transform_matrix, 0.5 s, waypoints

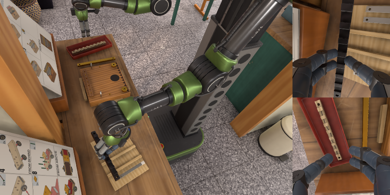R 526 -344 147, 0 0 -100, -1 100 0, 28, tips 0 -23 145, 12 22 147, -12 22 147. L 585 297 97, 40 8 -91, -89 -18 -41, 11, tips 0 14 145, 12 -14 147, -12 -14 146. Base. Camera 618 556 808, -30 -51 -81, -92 36 12
right matrix: -1.000 -0.009 -0.002 0.526 -0.009 1.000 0.001 -0.344 0.002 0.001 -1.000 0.147; gripper: 0.028; thumb: 0.000 -0.023 0.145; index: 0.012 0.022 0.147; middle: -0.012 0.022 0.147
left matrix: 0.200 -0.893 0.403 0.585 -0.980 -0.182 0.082 0.297 0.001 -0.411 -0.912 0.097; gripper: 0.011; thumb: 0.000 0.014 0.145; index: 0.012 -0.014 0.147; middle: -0.012 -0.014 0.146
base: 0.000 0.000 0.000

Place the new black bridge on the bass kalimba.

right matrix: -1.000 -0.009 -0.002 0.527 -0.009 1.000 0.001 -0.344 0.002 0.001 -1.000 0.147; thumb: 0.000 -0.023 0.146
left matrix: 0.128 -0.872 0.473 0.529 -0.992 -0.114 0.058 0.098 0.003 -0.477 -0.879 0.113; gripper: 0.000; thumb: 0.000 0.002 0.140; index: 0.012 -0.004 0.143; middle: -0.012 -0.006 0.143
